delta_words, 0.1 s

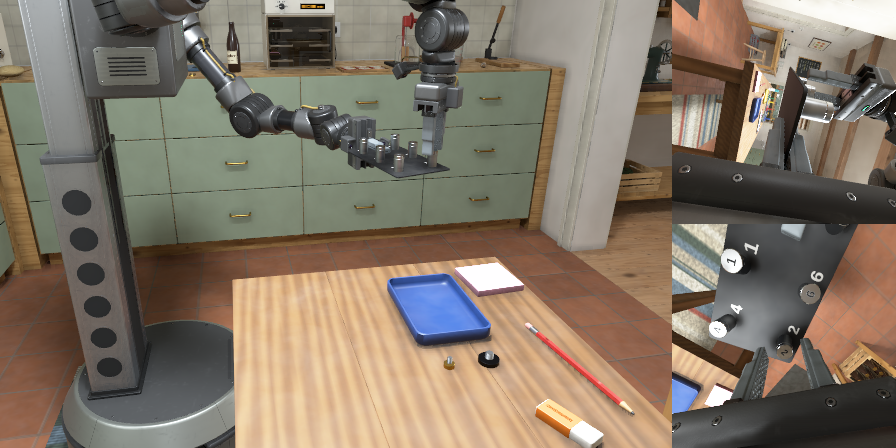R 185 250 988, -1 100 1, 50 -1 87, 40. L 100 289 1081, 44 1 -90, 0 -100 -1, 3. Camera 396, 0 38 92, 100 0 0

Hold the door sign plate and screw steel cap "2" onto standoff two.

R left 1 up 1 L left 1 up 2 tipnear 1 close 3
